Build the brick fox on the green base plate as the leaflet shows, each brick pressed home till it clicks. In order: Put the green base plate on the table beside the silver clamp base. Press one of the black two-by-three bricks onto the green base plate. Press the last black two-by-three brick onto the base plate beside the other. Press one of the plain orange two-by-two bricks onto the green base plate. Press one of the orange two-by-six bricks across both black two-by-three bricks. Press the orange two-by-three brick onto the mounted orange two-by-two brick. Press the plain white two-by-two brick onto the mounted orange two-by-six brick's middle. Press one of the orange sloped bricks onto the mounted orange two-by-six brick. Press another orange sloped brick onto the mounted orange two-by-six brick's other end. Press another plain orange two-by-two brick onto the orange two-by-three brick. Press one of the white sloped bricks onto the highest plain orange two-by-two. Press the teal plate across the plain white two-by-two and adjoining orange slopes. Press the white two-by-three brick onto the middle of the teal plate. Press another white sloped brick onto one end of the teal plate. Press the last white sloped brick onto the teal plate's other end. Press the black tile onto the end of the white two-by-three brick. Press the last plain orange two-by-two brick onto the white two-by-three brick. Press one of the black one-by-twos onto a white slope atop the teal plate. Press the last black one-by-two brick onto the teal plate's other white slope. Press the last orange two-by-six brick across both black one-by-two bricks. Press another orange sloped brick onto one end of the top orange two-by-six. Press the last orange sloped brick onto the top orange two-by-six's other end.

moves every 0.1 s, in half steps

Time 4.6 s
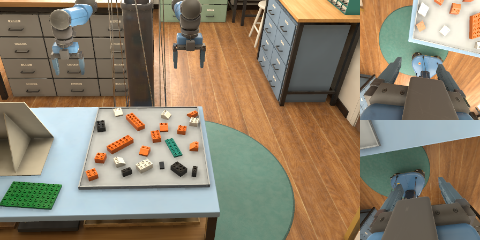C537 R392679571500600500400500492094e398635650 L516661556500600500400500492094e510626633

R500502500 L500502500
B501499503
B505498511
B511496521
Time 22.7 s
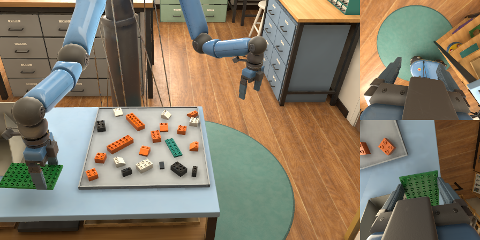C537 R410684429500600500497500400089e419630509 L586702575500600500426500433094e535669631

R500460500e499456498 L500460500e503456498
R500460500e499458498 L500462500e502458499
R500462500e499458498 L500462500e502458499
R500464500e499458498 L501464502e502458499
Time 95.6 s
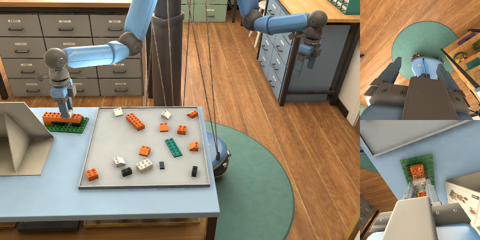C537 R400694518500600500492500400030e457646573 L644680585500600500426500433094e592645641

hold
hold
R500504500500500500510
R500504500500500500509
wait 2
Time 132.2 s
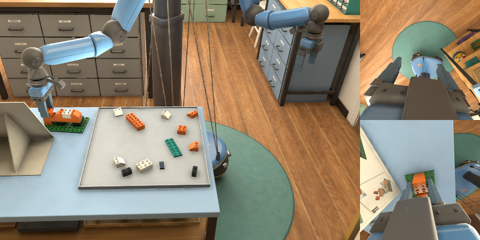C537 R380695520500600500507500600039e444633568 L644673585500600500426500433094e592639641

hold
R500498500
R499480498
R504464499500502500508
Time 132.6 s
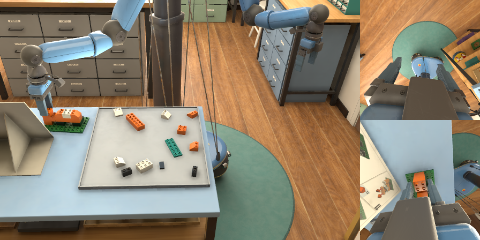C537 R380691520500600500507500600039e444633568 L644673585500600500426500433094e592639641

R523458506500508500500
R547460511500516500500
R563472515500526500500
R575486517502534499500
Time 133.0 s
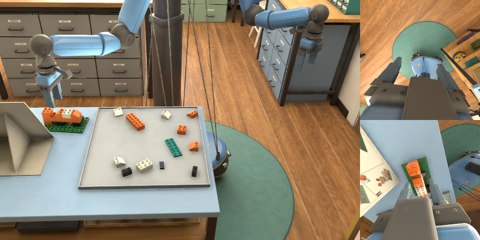C537 R391683522500600499522501597047e451638572 L644673585500600500426500433094e592639641

R576498518502538499500
R570502517502538499500
R565504516502538499500
R561504514500538500500
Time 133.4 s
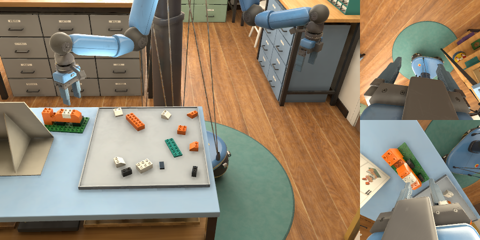C537 R406683526500600500550500587047e462643578 L644673585500600500426500433094e592639641

R561504514499536498500
R563504515499536498500
R563504515500536500500
R565504516502538499500
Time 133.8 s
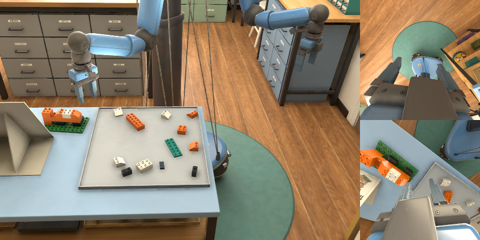C537 R420683529500600500572500569047e472647585 L644673585500600500426500433094e592639641

R565508516502538499500
R569514516500536500500
R576524518499536498500
R580532520499534498500
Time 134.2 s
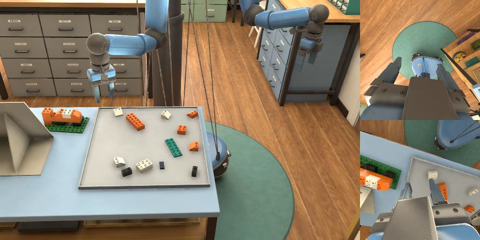C537 R436687533500600500589500546047e481649594 L644673585500600500426500433094e592639641

R567538517500524500500
R547542511500512500500
R523536506
R507524500
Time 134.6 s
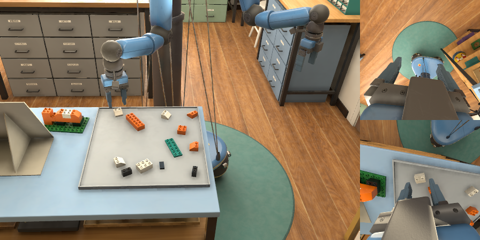C537 R445694535500600500592500539047e487649602 L644674585500600500426500433094e592639641

R499514498
hold
R500504500
hold
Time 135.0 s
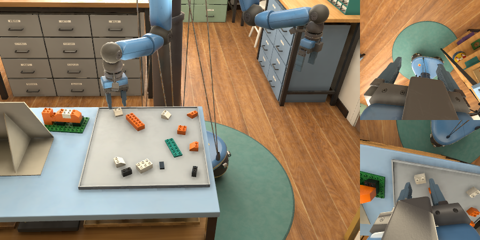C537 R445695535500600500592500539047e487649602 L644673585500600500426500433094e592639641

hold
hold
R502510499
R503518498500498500500
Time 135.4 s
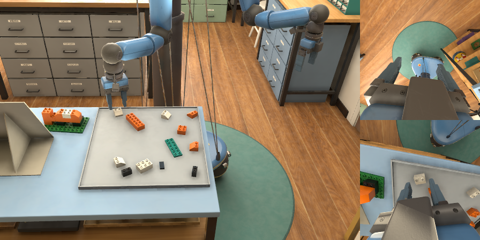C537 R446696535500600500592500539047e487649602 L644673585500600500426500433094e592639641

R503522501
R501526502
R500528500
R500526500500500500474
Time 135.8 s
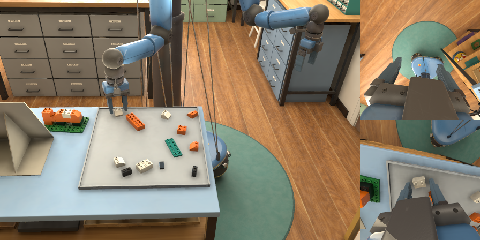C537 R446702535500600500592500540047e487649603 L644673585500600500426500433094e592639641

R500520500
R500512500
hold
hold
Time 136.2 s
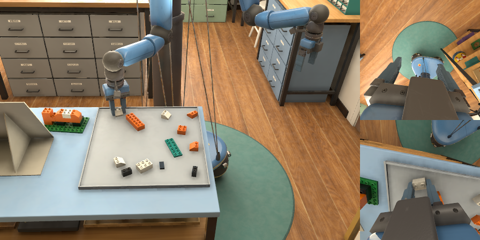C537 R446703535500600500592500540031e487649603 L644673585500600500426500433094e592639641

R498502501500500500467
hold
hold
hold
R500480500
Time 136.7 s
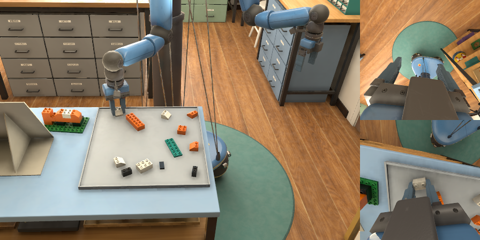C537 R446703535500600500592500540030e487649603 L644673585500600500426500433094e592639641

R497458499
R482444495500494500500
R463440492500488500500
R439446486500478500500
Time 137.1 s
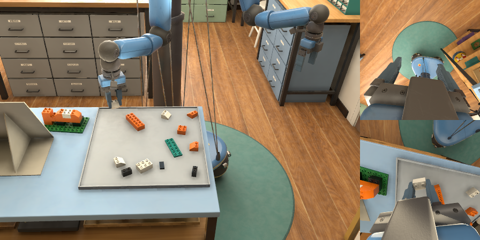C537 R442692534500600500590500544030e485649600 L644674585500600500426500433094e592639641

R424456482502466499500
R421468481502462499500
R427476482500464500500
R432480486501464502500
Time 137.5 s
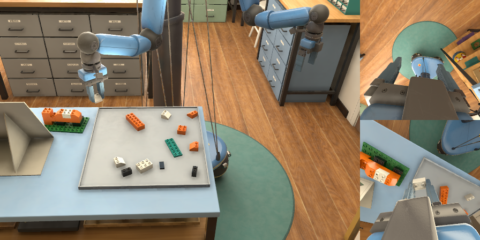C537 R425683530501600500575499566030e475648588 L644673585500600500426500433094e592639641

R435484487501462502500
R437490485498462501500
R437494485498462501500
R437496485500462500500
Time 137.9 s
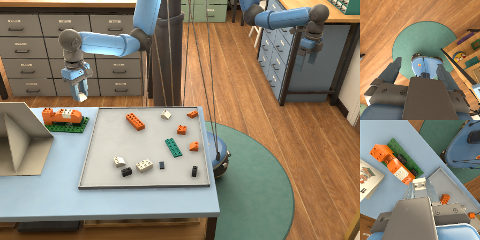C537 R411680527500600500553500585030e466645580 L644673585500600500426500433094e592639641

R434496485500464500500
R431496484500464500500
R428496484498462501500
R423498483499462503500
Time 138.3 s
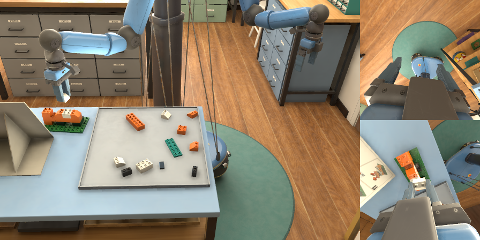C537 R396679523501600500526500597030e455640574 L644673585500600500426500433094e592639641

R420504482501466502500
R431520484500478500500
R448532488498488501500
R474528494
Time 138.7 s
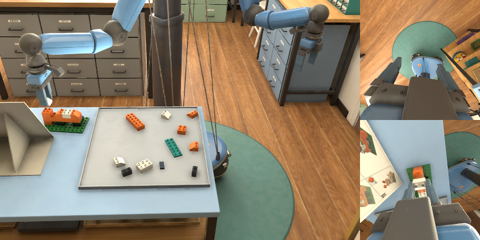C537 R381683520501600500508500600030e444633568 L644673585500600500426500433094e592639641

R492518498
R500512500
R503508501
hold
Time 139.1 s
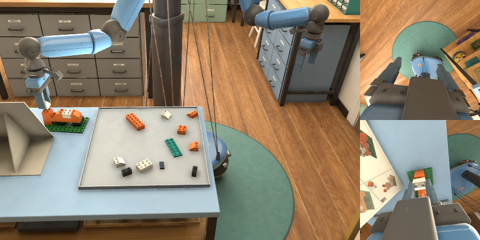C537 R380685520500600500508500600030e443632568 L644674585500600500426500433094e592639641

hold
hold
hold
hold
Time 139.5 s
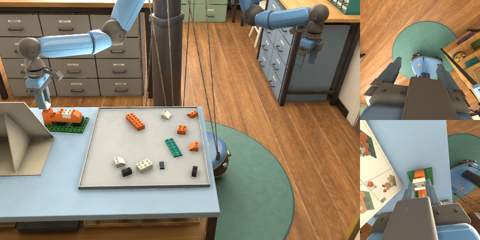C537 R380685520500600500508500600030e443633568 L644673585500600500426500433094e592639641

hold
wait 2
R503510501
R504516499
R503516501
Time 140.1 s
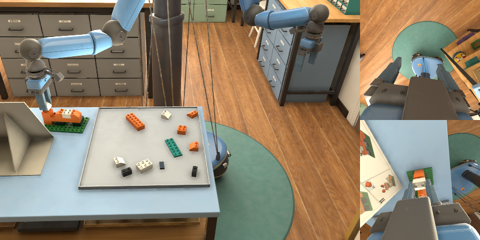C537 R380687520500600500508500600030e444633568 L644673585500600500426500433094e592639641

R501514502
R501516502
R500518500
R500520500
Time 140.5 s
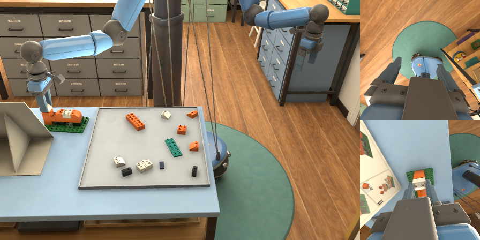C537 R380689520500600500508500600030e444633568 L644673585500600500426500433094e592639641

R500522500
hold
hold
R500510500
R500504500
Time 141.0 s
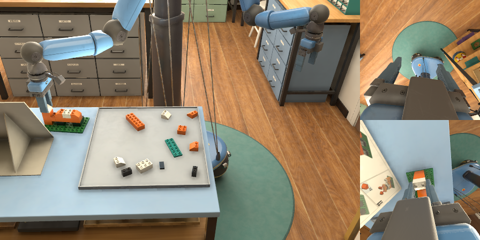C537 R380689520500600500508500600030e444633568 L644674585500600500426500433094e592639641

hold
hold
hold
R500504500500500500510
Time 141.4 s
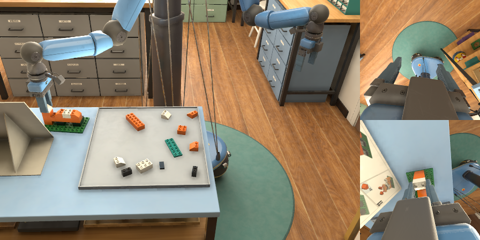C537 R380689520500600500508500600030e444633568 L644673585500600500426500433094e592639641

R500504500500500500509
hold
hold
hold
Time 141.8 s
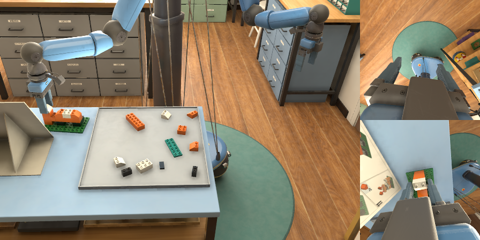C537 R381690520500600500508500600039e444633568 L644673585500600500426500433094e592639641

hold
R498498501
R498482501
R502464499500498500508
R522458492502494499500
